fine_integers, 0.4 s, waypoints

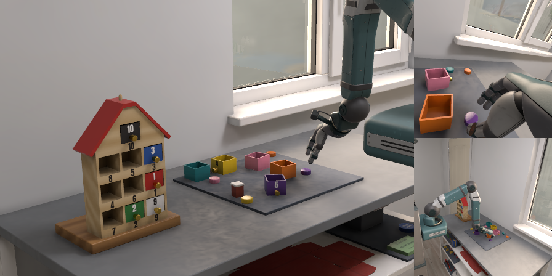R 565 -105 70, 36 26 -89, 73 -68 10, 38, tips 15 20 125, 21 73 126, 4 73 126. Base. Camera -755 1270 638, 77 -58 -26, -61 -79 -3
56509,-10524,6952,-27099,-12135,-6871,3776,1464,2028,12473,2091,7308,12562,415,7300,12551,0,0,0

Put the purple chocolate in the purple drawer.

57779,-10556,6243,-27055,-12232,-6884,3743,1478,2013,12474,2066,7284,12579,417,7300,12547,-5,1,1
